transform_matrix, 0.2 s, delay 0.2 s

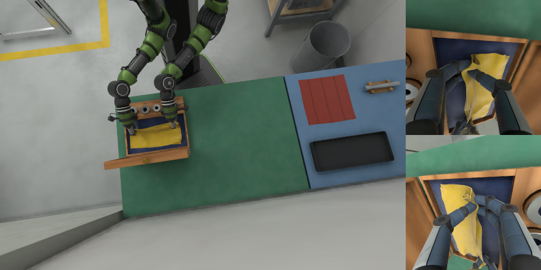R 314 -501 34, 28 -14 -95, -86 40 -32, 0, tips 0 -2 144, 12 10 145, -12 10 146. L 396 -324 34, 28 -13 -95, 86 -40 31, 0, tips 0 -2 142, 12 -13 145, -12 -14 145. Base. Camera 698 -356 1111, -16 11 -98, 55 83 0
right matrix: -0.423 -0.860 0.285 0.314 -0.906 0.400 -0.137 -0.501 0.004 -0.316 -0.949 0.034; gripper: 0.000; thumb: 0.000 -0.002 0.144; index: 0.012 0.010 0.145; middle: -0.012 0.010 0.146
left matrix: 0.422 0.861 0.285 0.396 0.906 -0.401 -0.132 -0.324 0.001 0.314 -0.950 0.034; gripper: 0.000; thumb: 0.000 -0.002 0.142; index: 0.012 -0.013 0.145; middle: -0.012 -0.014 0.145
base: 0.000 0.000 0.000

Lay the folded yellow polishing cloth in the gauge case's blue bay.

right matrix: -0.422 -0.864 0.273 0.310 -0.906 0.399 -0.139 -0.500 0.011 -0.306 -0.952 0.030; thumb: 0.000 0.023 0.127; index: 0.012 -0.011 0.135; middle: -0.012 -0.013 0.135
left matrix: 0.422 0.862 0.281 0.392 0.906 -0.402 -0.129 -0.320 0.002 0.309 -0.951 0.029; thumb: 0.000 -0.023 0.127; index: 0.012 0.008 0.135; middle: -0.012 0.004 0.137
